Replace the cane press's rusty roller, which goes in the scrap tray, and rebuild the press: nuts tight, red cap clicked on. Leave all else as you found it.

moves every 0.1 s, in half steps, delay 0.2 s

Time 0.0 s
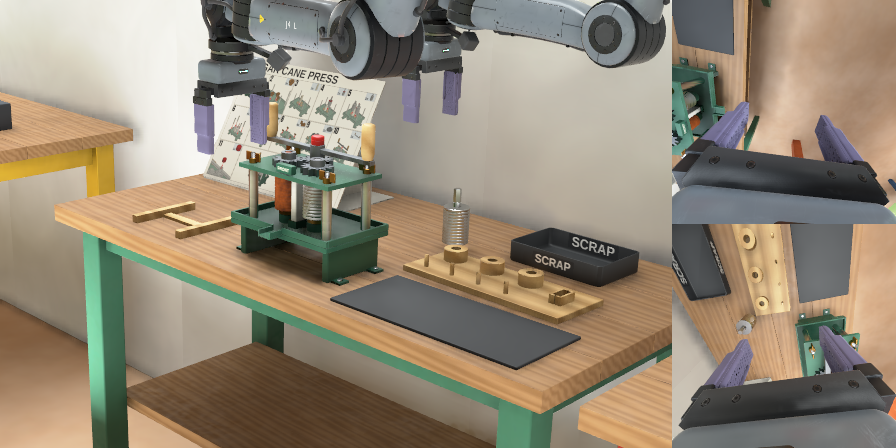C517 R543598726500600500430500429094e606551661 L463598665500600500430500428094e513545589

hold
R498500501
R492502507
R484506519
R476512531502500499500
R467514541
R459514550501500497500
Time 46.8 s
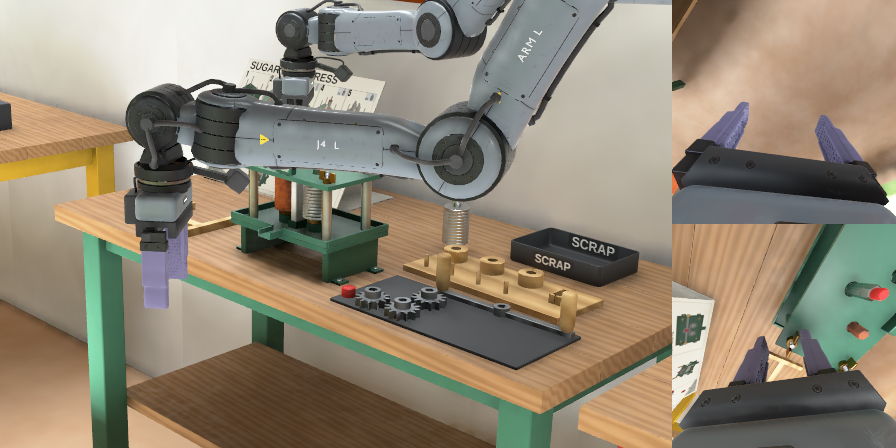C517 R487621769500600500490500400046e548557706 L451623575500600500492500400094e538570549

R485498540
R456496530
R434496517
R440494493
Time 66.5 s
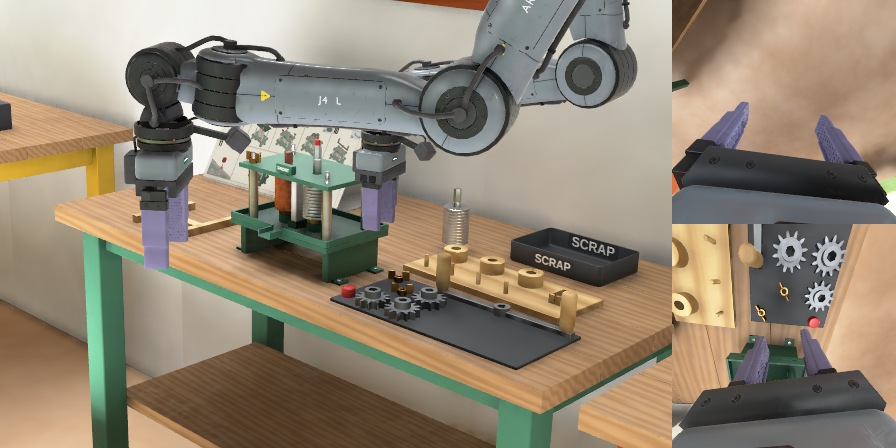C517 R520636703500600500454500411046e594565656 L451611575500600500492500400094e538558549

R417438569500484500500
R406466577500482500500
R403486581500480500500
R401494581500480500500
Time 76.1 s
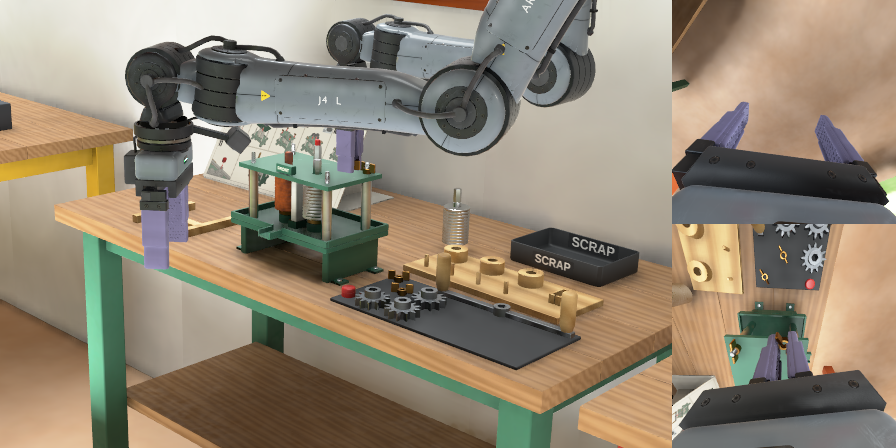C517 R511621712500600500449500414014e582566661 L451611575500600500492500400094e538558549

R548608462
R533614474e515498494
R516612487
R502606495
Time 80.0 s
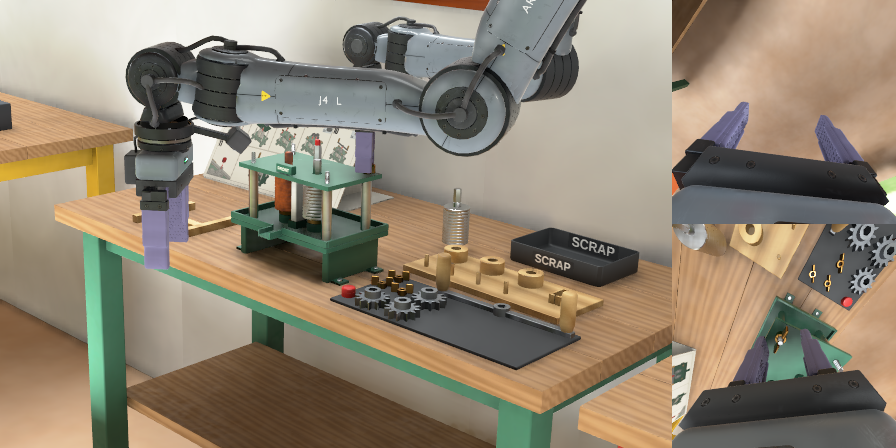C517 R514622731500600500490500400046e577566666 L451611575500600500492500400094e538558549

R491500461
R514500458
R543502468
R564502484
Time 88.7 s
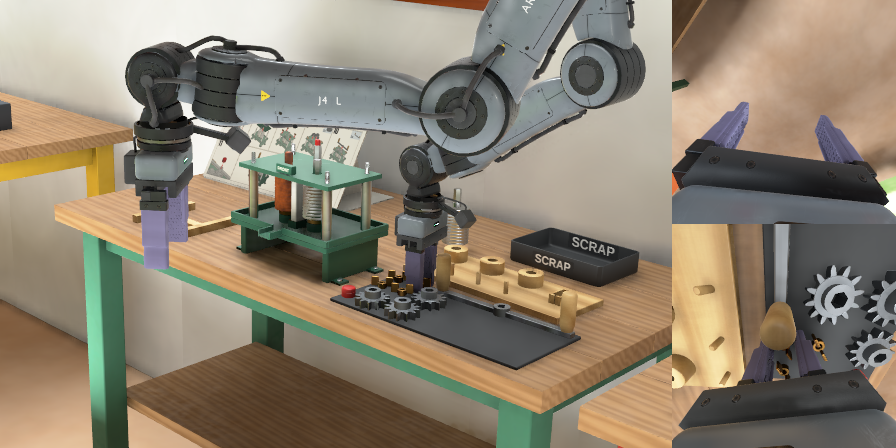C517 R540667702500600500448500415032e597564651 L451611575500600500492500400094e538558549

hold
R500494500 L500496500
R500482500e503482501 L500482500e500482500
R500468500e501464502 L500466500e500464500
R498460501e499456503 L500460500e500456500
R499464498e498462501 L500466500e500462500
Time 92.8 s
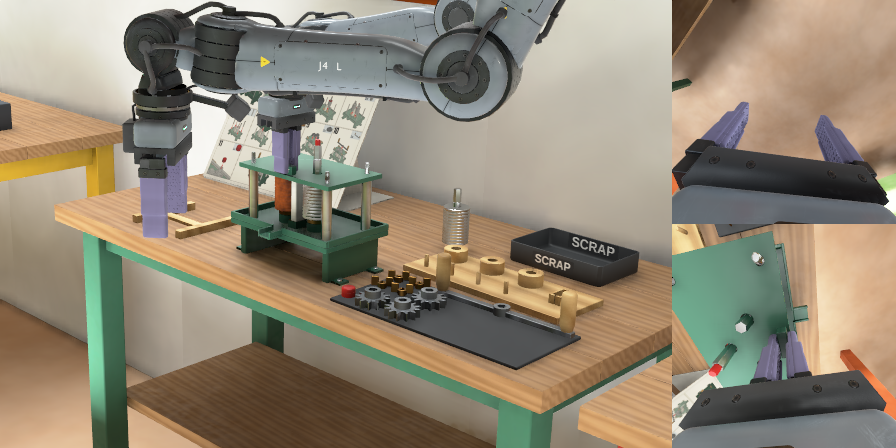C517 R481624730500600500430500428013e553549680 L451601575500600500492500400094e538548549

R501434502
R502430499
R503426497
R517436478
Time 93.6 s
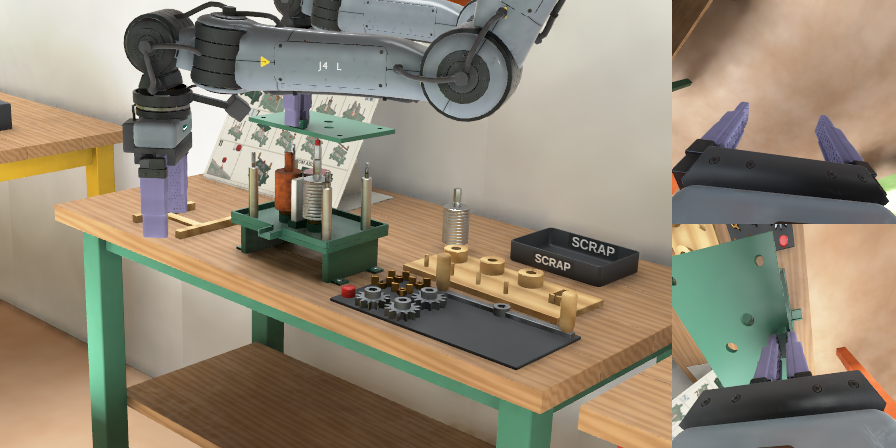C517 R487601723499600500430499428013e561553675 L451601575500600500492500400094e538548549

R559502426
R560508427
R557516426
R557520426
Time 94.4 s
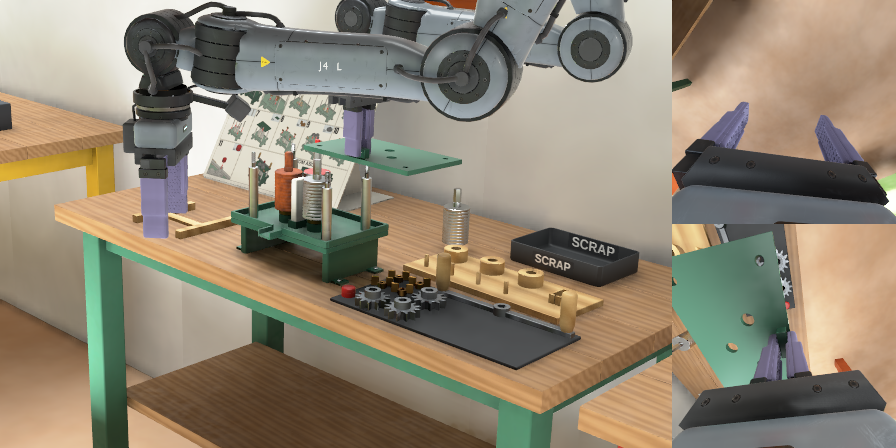C517 R513607690499600499430499428013e595556658 L451601575500600500492500400094e538548549

R556536433
R556538433
R554538434
R554538434
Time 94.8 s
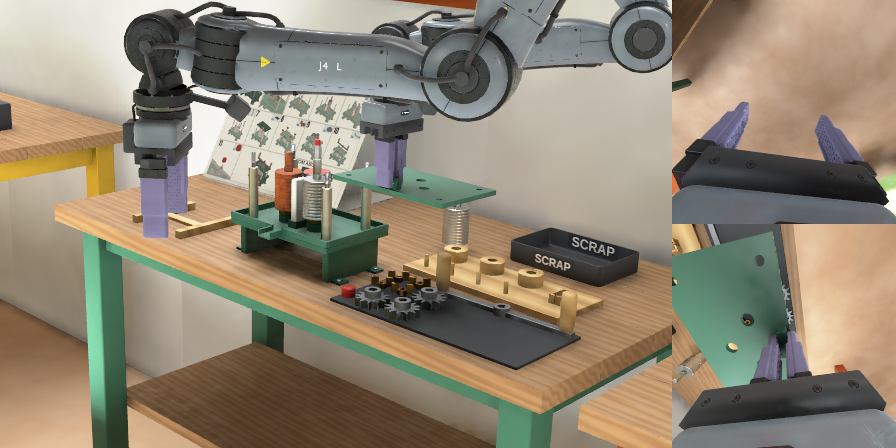C517 R525616675499600499430499428013e611551654 L451601575500600500492500400094e538548549

R554538434
R556538433
R554536434
R554538434
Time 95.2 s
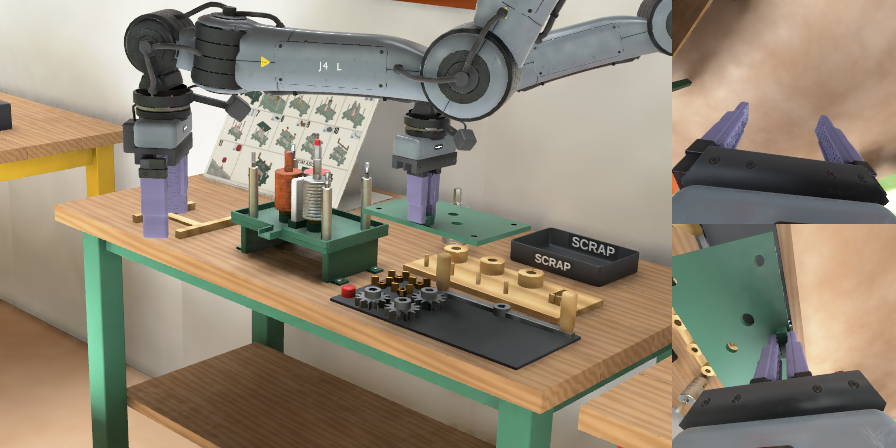C517 R537625659499600499430499428013e623546656 L451601575500600500492500400094e538548549

R554540436
R548550443
R539562452
R523576470
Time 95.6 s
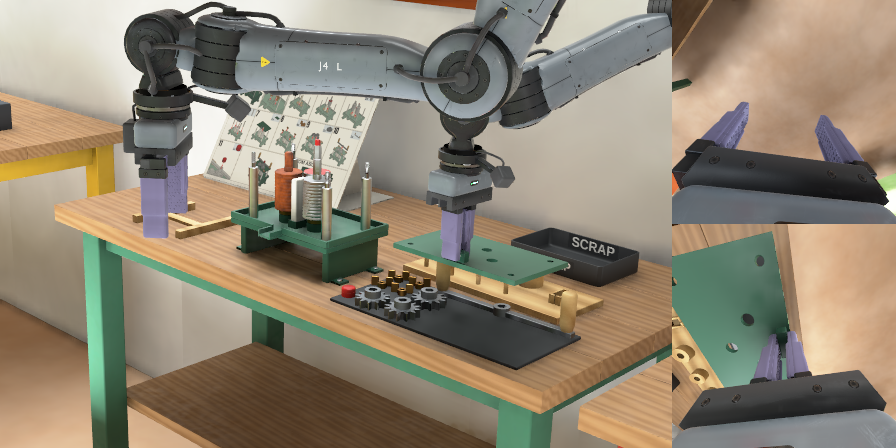C517 R549635644499600499430499428013e629543661 L451601575500600500492500400094e538548549

R510584487
R504582499
R501570502
R500548500
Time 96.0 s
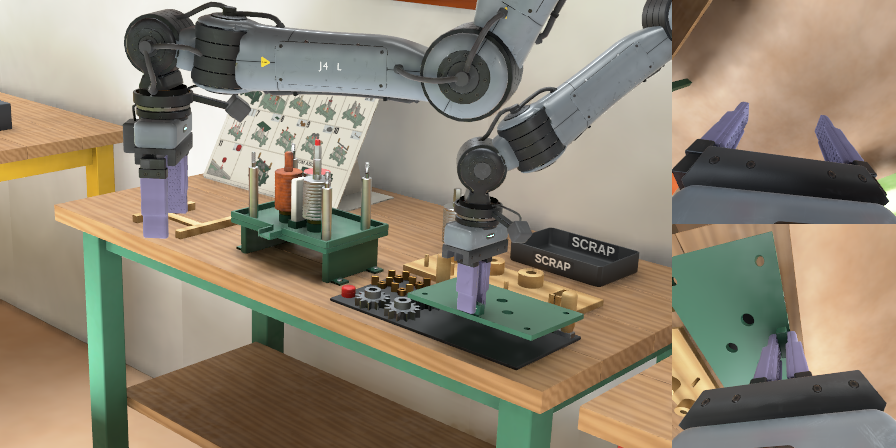C517 R554654638499600499430498428013e626545656 L451601575500600500492500400094e538548549

R501526502 L500500500
R501508502
R501500502500500500500
R500498500
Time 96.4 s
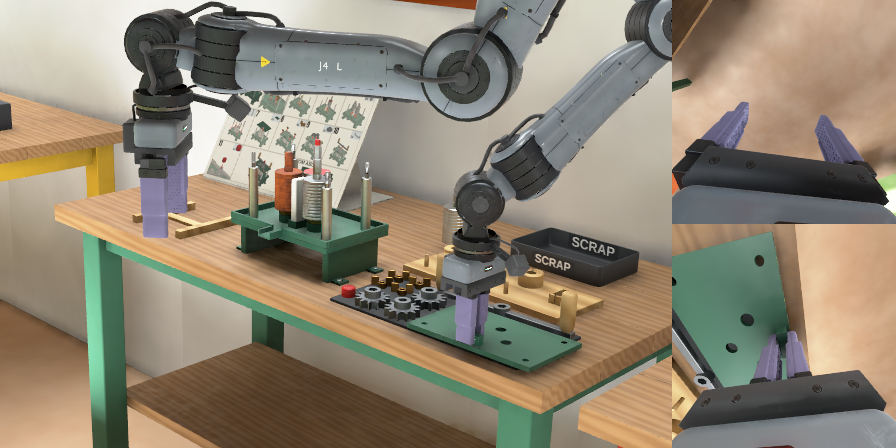C517 R554664639500600500430500428013e619548653 L451601575500600500492500400094e538548549

hold
R500502500500500500517
hold
hold
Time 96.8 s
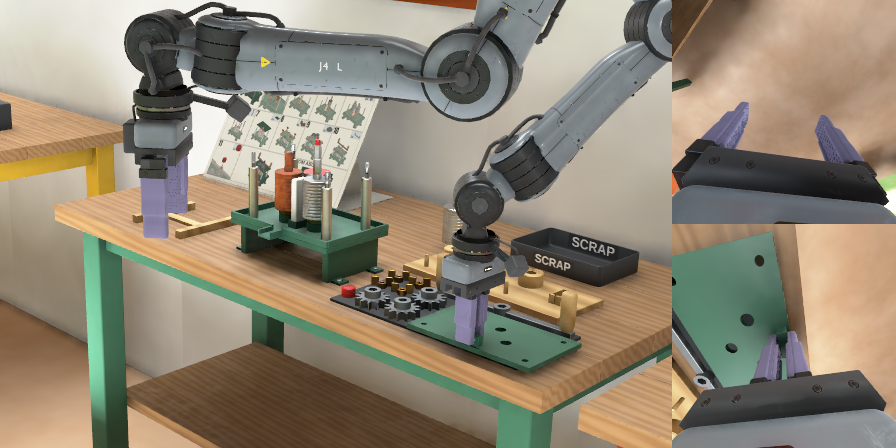C517 R554664639500600500430500428013e619548653 L451601575500600500492500400094e538548549

hold
hold
hold
hold
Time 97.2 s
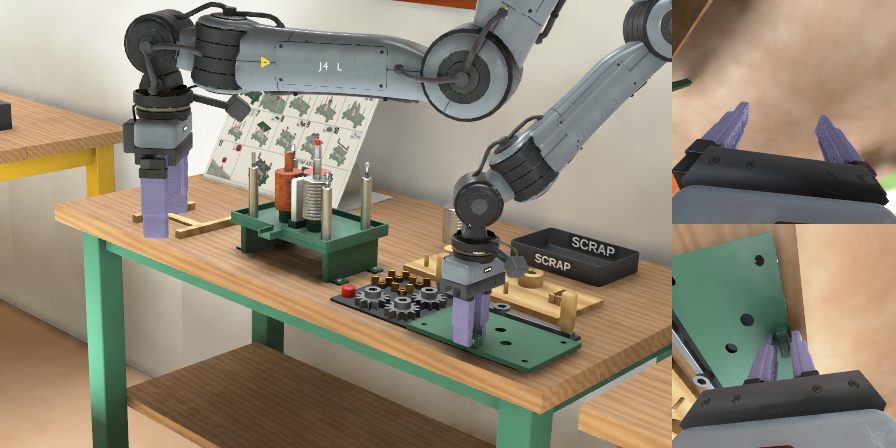C517 R554664639500600500430500428029e619548653 L451601575500600500492500400094e538548549

hold
R499484503
R493464509500498500534
R477454535500496500500
R457448562500496500500
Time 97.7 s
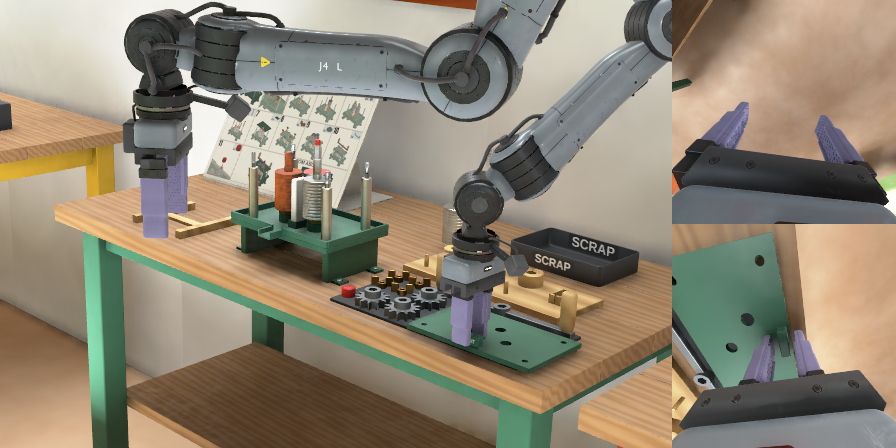C517 R554663639500600500430499428030e620548654 L451601575500600500492500400094e538548549

R446448581500494500500
R442450587500492500500
R440452590500492500500
R437452591500492500500
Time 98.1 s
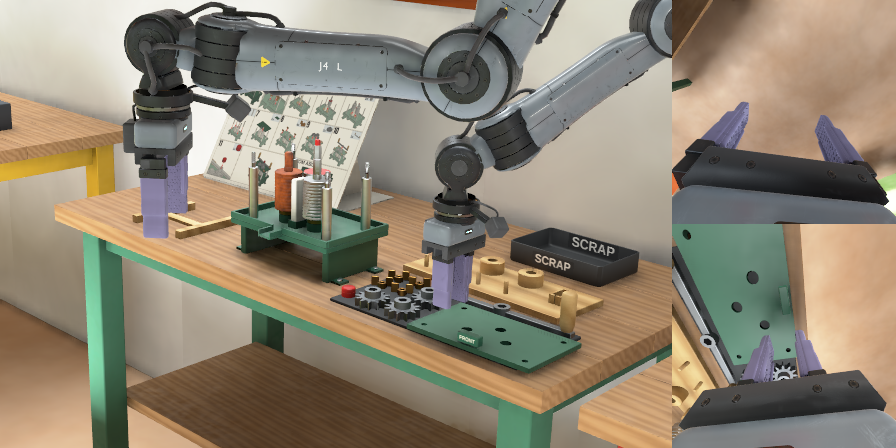C517 R545652651499600500433499426040e621547657 L451601575500600500492500400094e538548549

R439452590500492500500
R439452590500492500500
R438452589502494499500
R436452589502494499500
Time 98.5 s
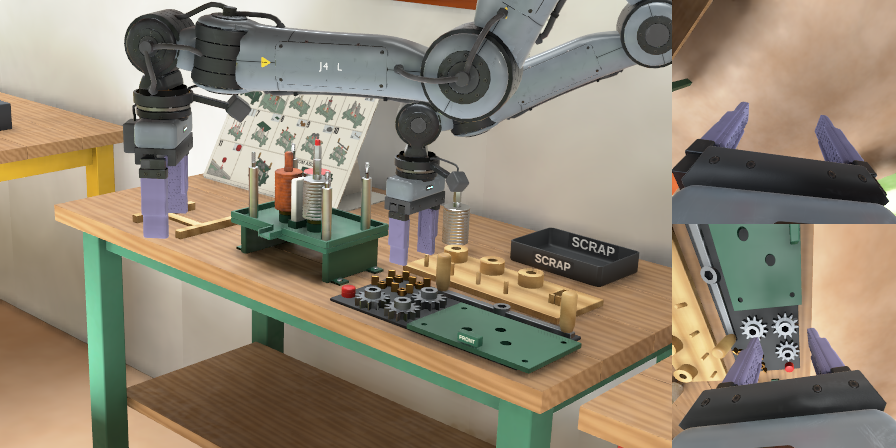C517 R533642668499600499437499422064e614550657 L451601575500600500492500400094e538548549

R439452590500492500500
R440452590500492500500
R440452590500492500500
R439450590502492499500
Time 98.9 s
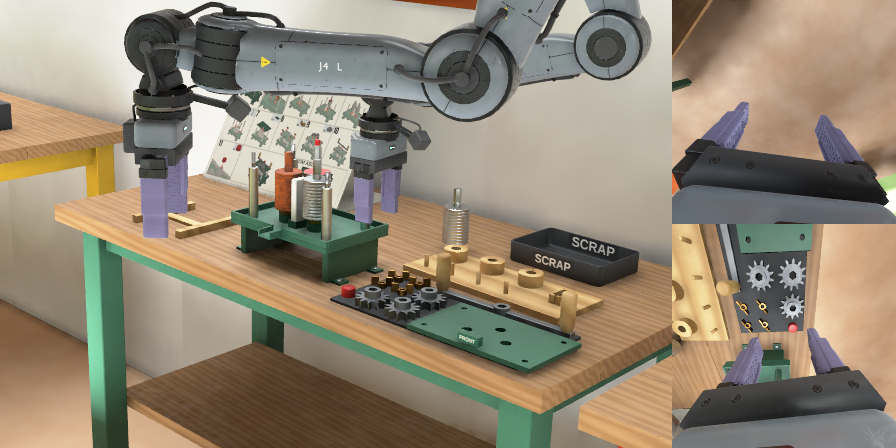C517 R518630691499600500442499418064e599555656 L451601575500600500492500400094e538548549

R439452590502492499500
R439454590500494500500
R437456591500494500500
R437460593502492499500
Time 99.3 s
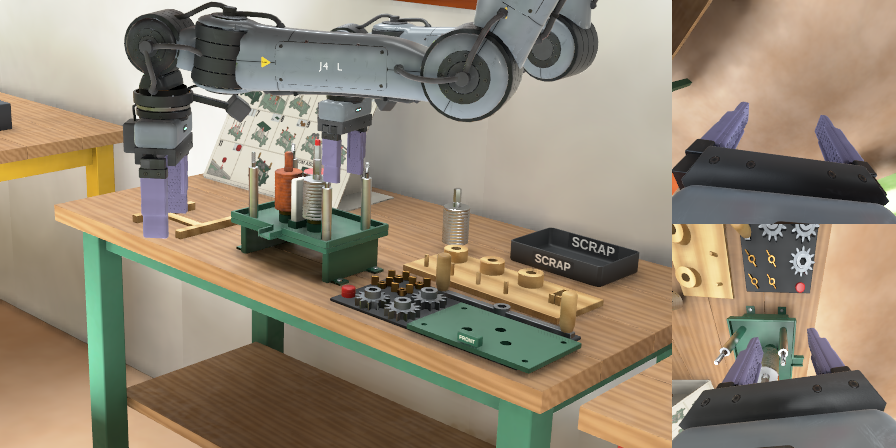C517 R504619711500600500448500415064e580557663 L451601575500600500492500400094e538548549

R436470596502492499500
R437486593500492500500
R446524577500494500500
R463560555503496501500
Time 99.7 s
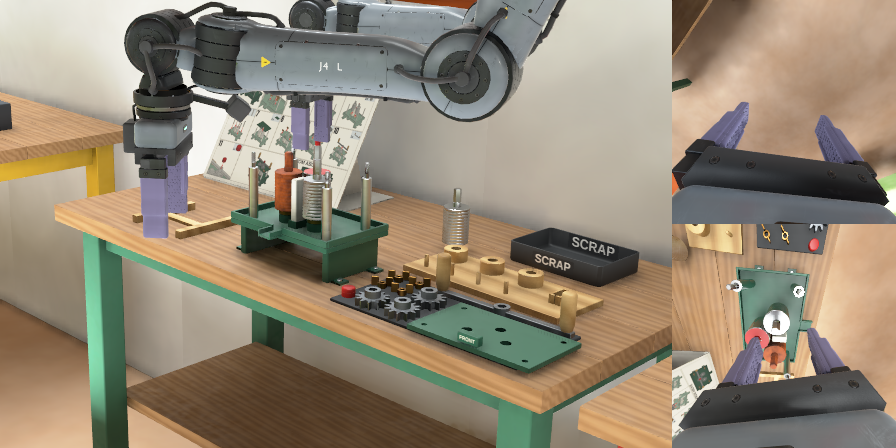C517 R490611731500600500452500412064e562552678 L451601575500600500492500400094e538548549

R484584525
R496590506
R501572497
R501544497500500500475
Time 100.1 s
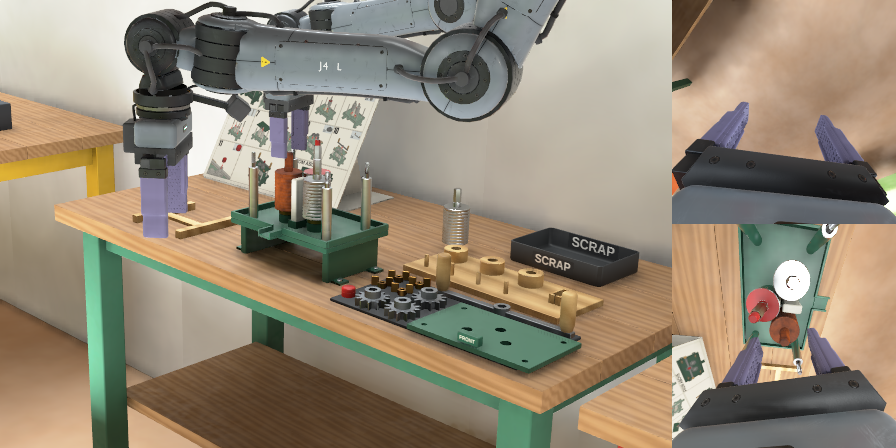C517 R481622744500600500455500410064e551544693 L451601576500600500492500400094e538548549

R502520499
R500506500
hold
hold
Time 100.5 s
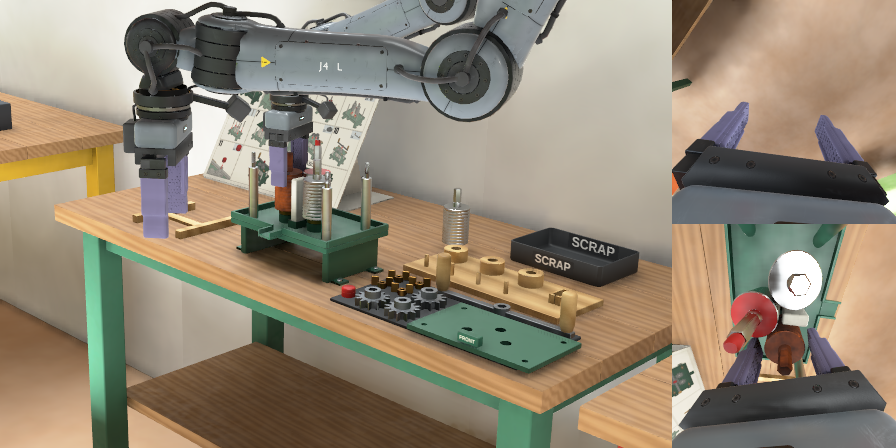C517 R482632744500600500455500410064e548541696 L451601575500600500492500400094e538548549

hold
hold
hold
hold
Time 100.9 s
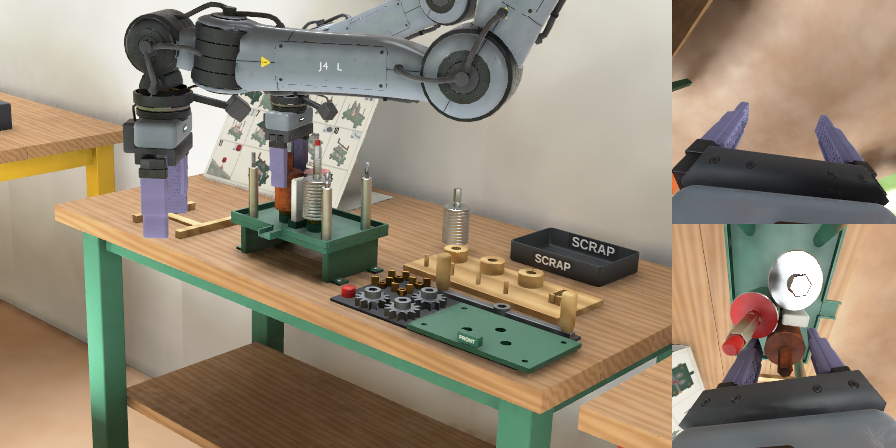C517 R482633744500600500455500410064e548541696 L451601575500600500492500400094e538548549

hold
hold
hold
R498484501
R498468501
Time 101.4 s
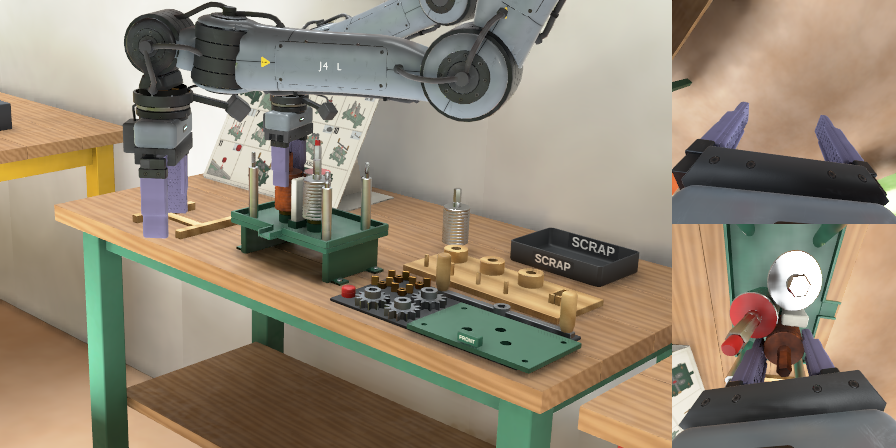C517 R482633744500600500456500410050e548541696 L451601575500600500492500400094e538548549

R495442504
R493428505
R494424507
R498420511501500502500
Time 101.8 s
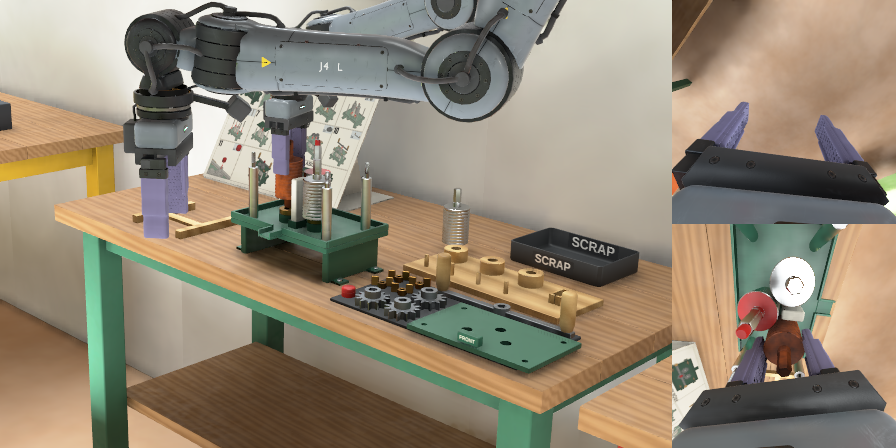C517 R482625744500600500455500410050e550543694 L452601575500600500492500400094e538549549

R514426537501506502500
R530440561500512500500
R543450571500514500500
R553458565501514502500
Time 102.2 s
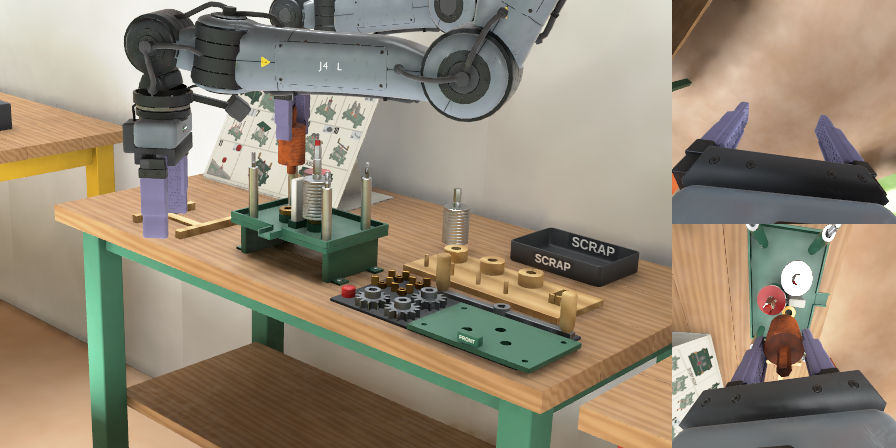C517 R484611748500600500453500412050e552545692 L451601575500600500492500400094e538548549

R574476542502514499500
R591490518502514499500
R597496507500516500500
R598494509500516500500
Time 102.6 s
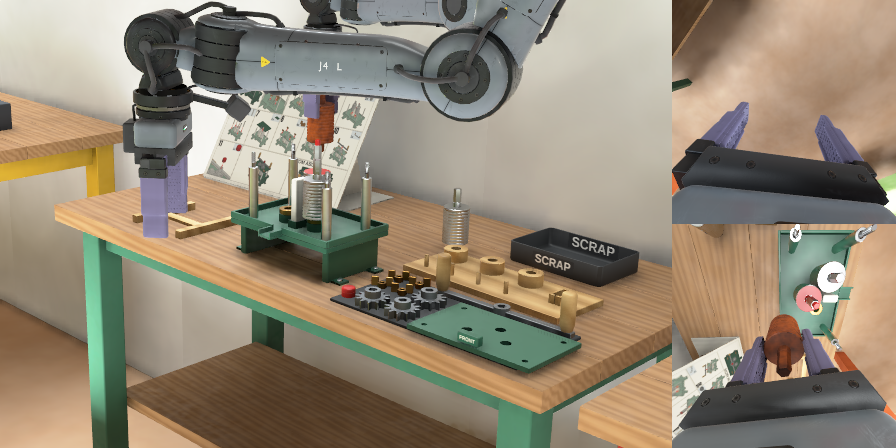C517 R498605760500600500443500418050e556545694 L451601575500600500492500400094e538548549

R595492512500516500500
R596494510500516500500
R596500510500516500500
R596508510499514498500
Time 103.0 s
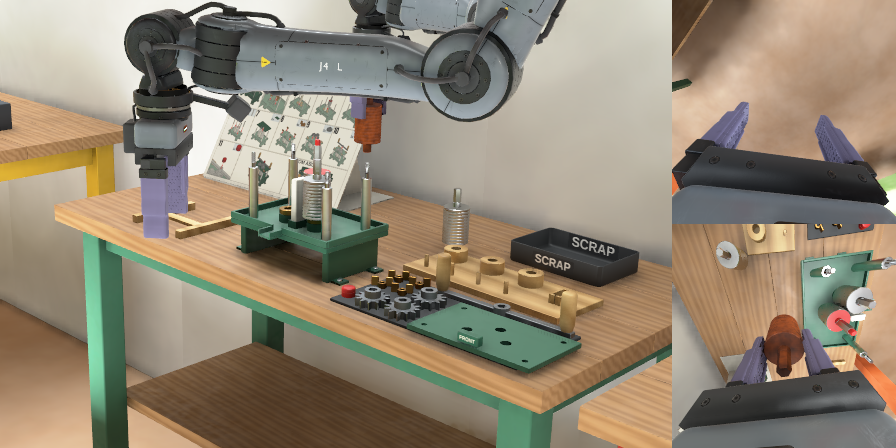C517 R520605761499600500434499425050e566551686 L451601575500600500492500400094e538548549

R594516511499514498500
R591522508500516500500
R589526504500514500500
R591528497502514499500
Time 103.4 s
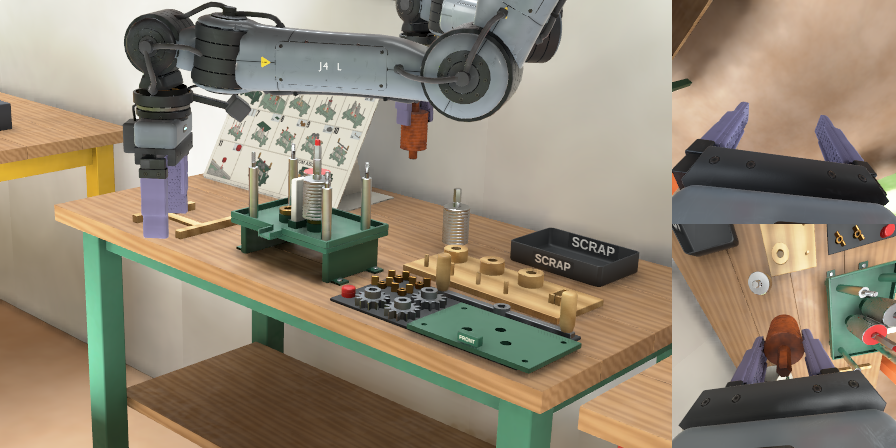C517 R539608763500600500426500432050e573554681 L451601575500600500492500400094e538548549

R589528487502514499500
R587528475500516500500
R585528469500516500500
R583528466500514500500
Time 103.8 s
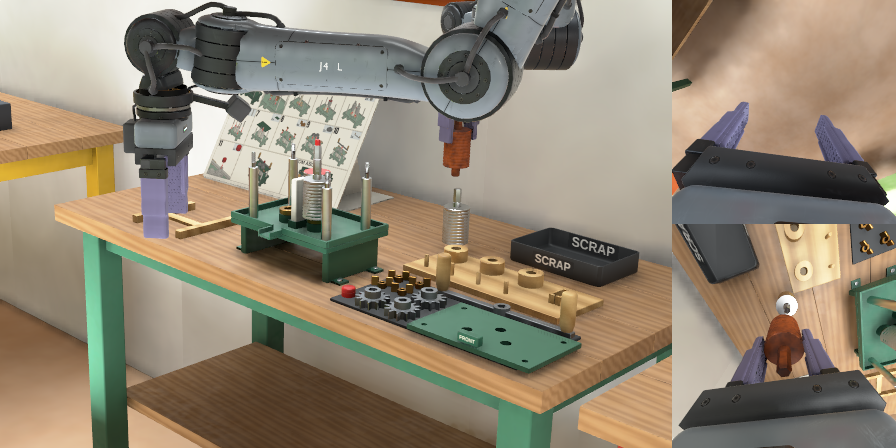C517 R562616761500600500418500442050e580555675 L451601575500600500492500400094e538548549

R582526464500514500500
R582528464500514500500
R582528464499514498500
R584528463499514498500
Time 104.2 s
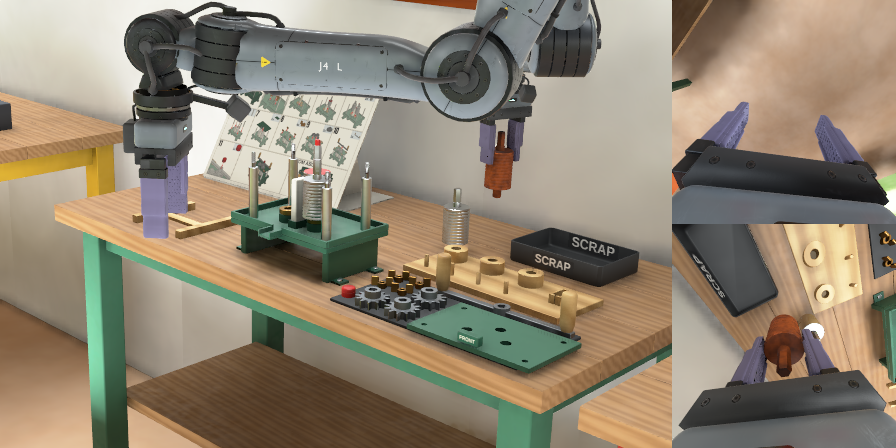C517 R581624753499600500412500452050e584556666 L451601575500600500492500400094e538548549

R582526464500514500500e520498479
R581526464500514500500e519498484
R578524468500514500500e514498486
R568522471500512500500e511498489
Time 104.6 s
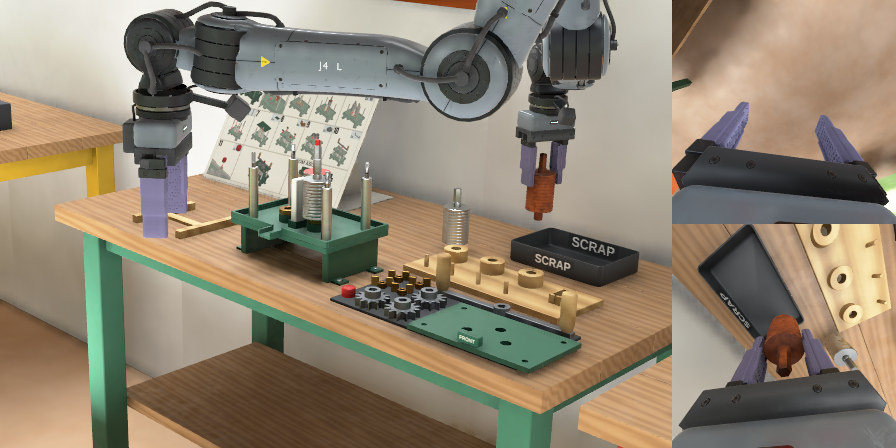C517 R597631746500600500408500461050e589556659 L451601575500600500492500400094e538548549

R546514480500508500500e509498495
R524508491e506500498
R508502499500502500500e502500499
R503496501e498500501
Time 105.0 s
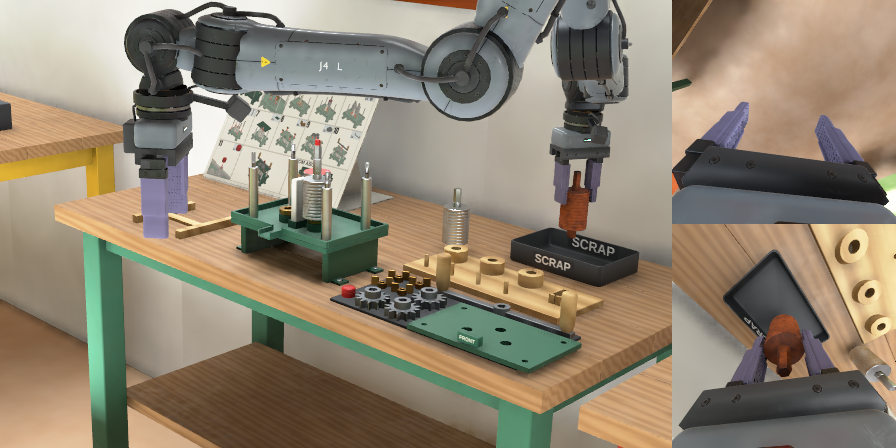C517 R612638739499600500405500469050e592556657 L451601575500600500492500400094e538548549

Re497500499
hold
R501494502
R503506503499500498500
R503520503
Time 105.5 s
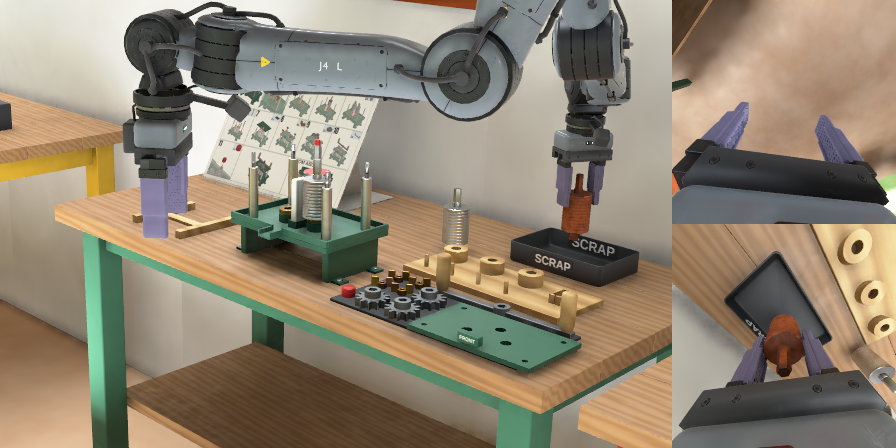C517 R612639739499600500405500470050e593556657 L451601575500600500492500400094e538548549

R503532503
R503538503
R501530502
R501518502
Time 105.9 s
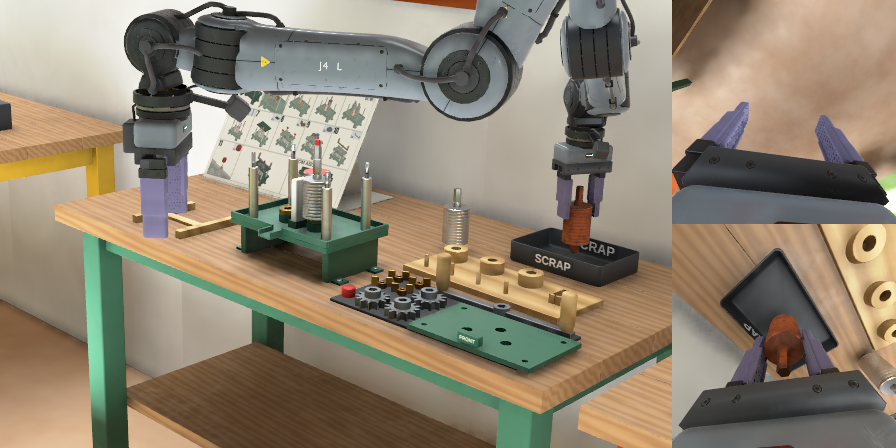C517 R613646739500600500405500470050e596555659 L451601575500600500492500400094e538548549

hold
R501496502
hold
hold
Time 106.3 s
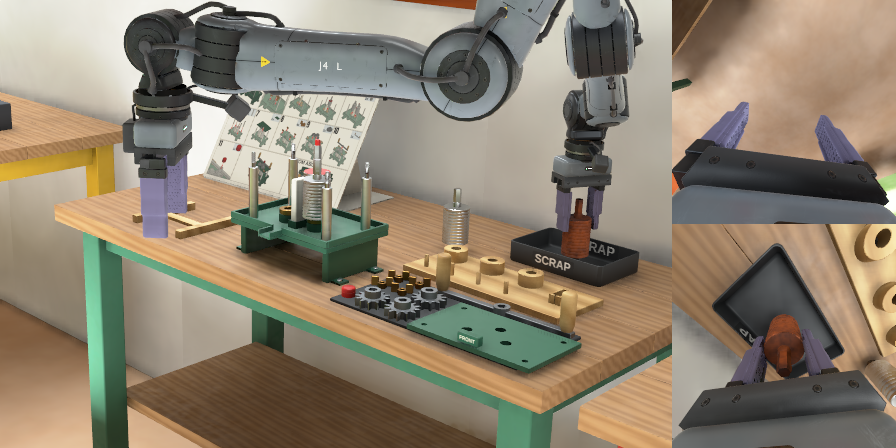C517 R613650739500600500405500470050e598555661 L451601575500600500492500400094e538548549

R501500502500500500515
hold
hold
hold
hold
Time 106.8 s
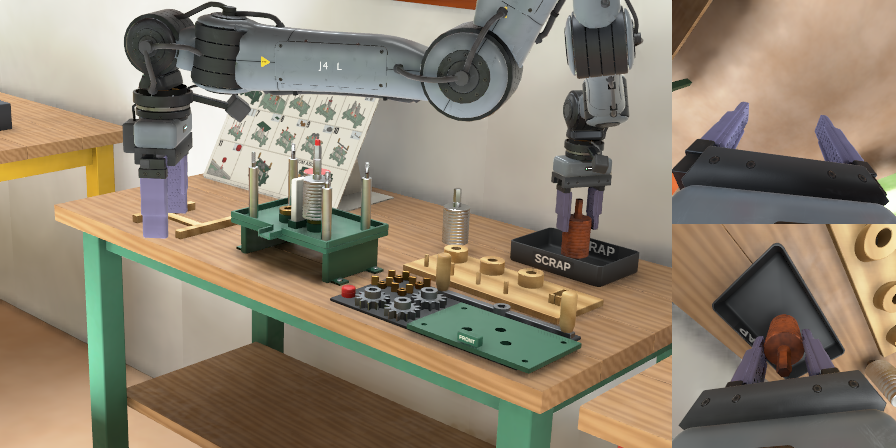C517 R613650739500600499405500470050e598555661 L451601575500600500492500400094e538548549

hold
hold
hold
hold
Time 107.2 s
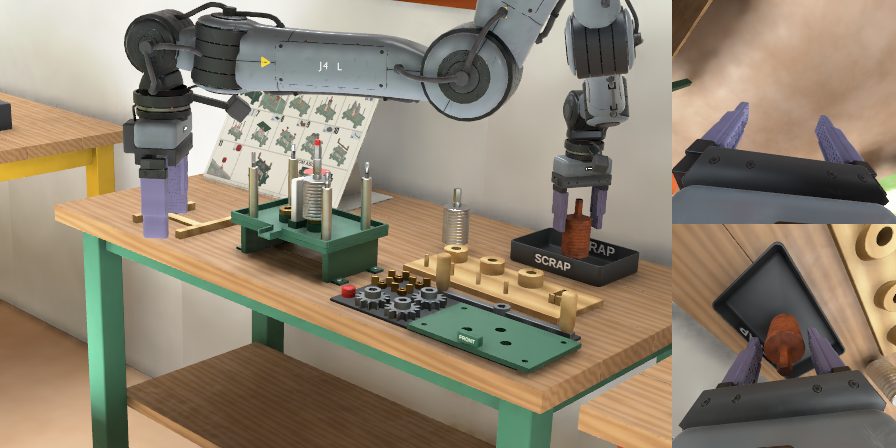C517 R613650739500600500405500470065e598555661 L451601575500600500492500400094e538548549

R498478501
R496454501
R486428503500498500500
R467418509500496500500
R432442524500490500500
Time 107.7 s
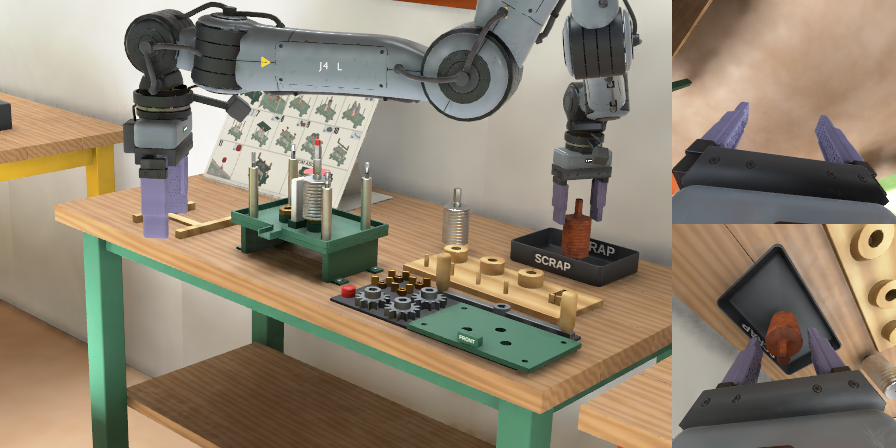C517 R613645739500600500405500469065e596555659 L451601575500600500492500400094e538548549

R400476535498484501500
R386492538498482501500
R384496539500480500500
R385496540500480500500
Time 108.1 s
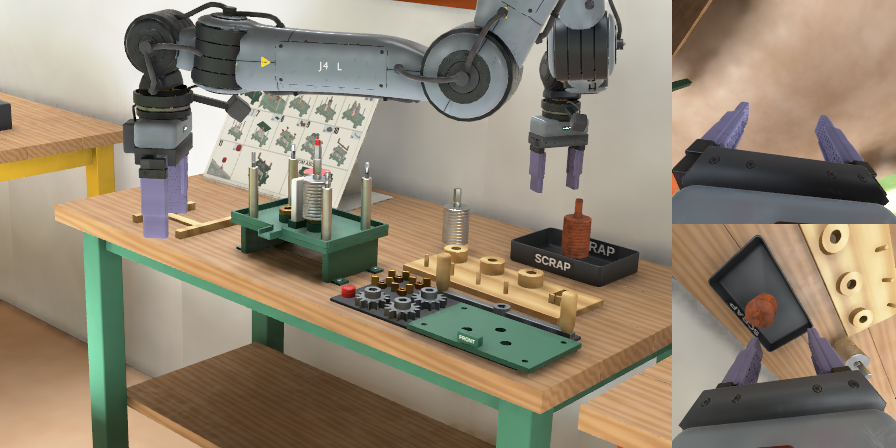C517 R602633743500600501407501464065e590556658 L451601575500600500492500400094e538548549

R389494539501482502500
R394496537501484502500
R408502529500486500500
R443514520500490500500
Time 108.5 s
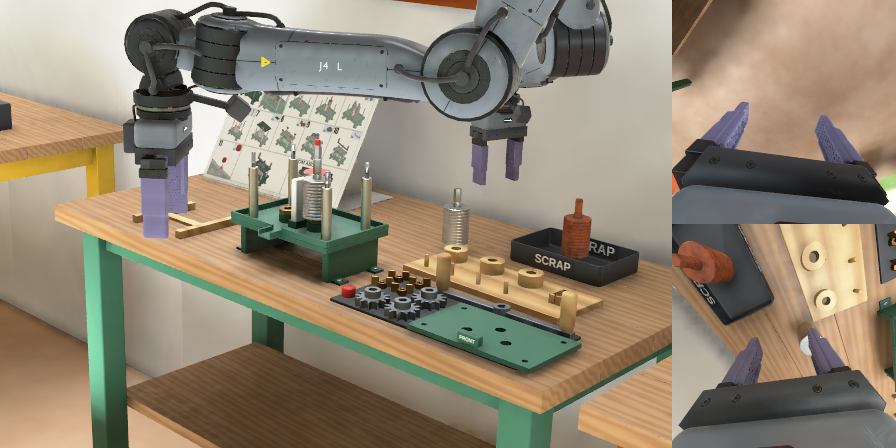C517 R574632753500600500414500449065e588556667 L451601575500600500492500400094e538548549

R478522509
R496516500
hold
R500500500
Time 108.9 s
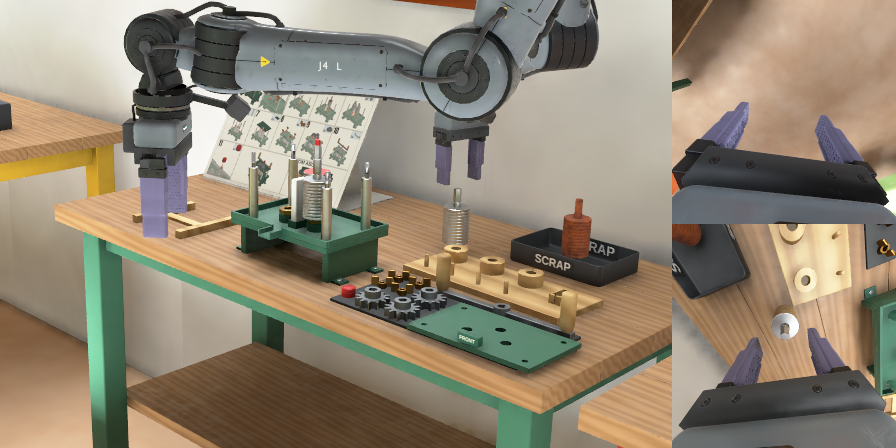C517 R560635757501600500418500443065e586555675 L451601576500600500492500400094e538548549

hold
R500504500
R500520500
R502538499
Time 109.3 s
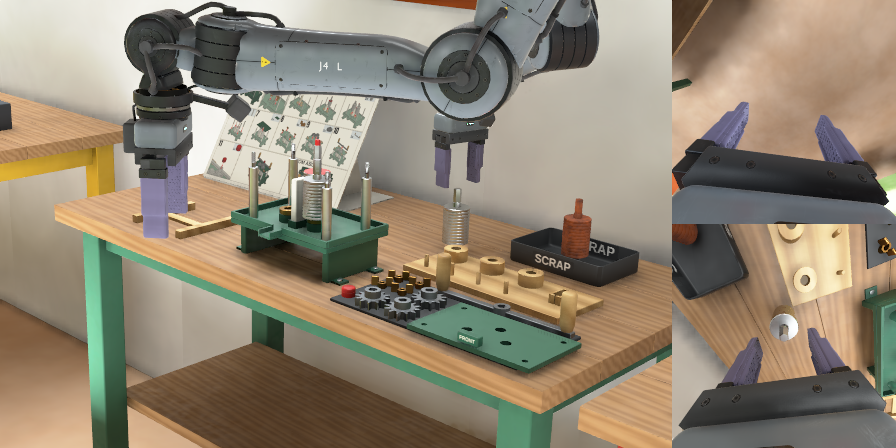C517 R560635757500600500418500443065e586555675 L451601575500600500492500400094e538548549

R502556499
R502564499
R502552499
R500532500501500502474
